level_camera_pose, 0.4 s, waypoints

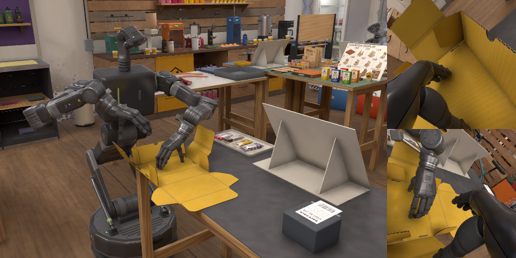R -235 466 1311, 21 98 -2, 98 -21 -7, 96, tips 15 -12 123, 21 106 124, 4 106 125, -12 106 122, -27 99 105. L -108 628 1393, -2 100 -3, 86 3 51, 96, tips 15 11 123, 21 -104 125, 4 -105 125, -12 -105 122, -28 -102 104. Base. Camera 643, -1 32 95, 100 2 0
R441617578521598498598479493096t500500500i500500500m500500500r500500500l500500500 L473657598498600497586503551096t500500500i500500500m500500500r500500500l500500500 B500500500

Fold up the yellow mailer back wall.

R443617576519598498598481500071t500518502i500484501m500486500r500488500l500492503 L473662599500600500586500551085t500495501m499502502l500498499
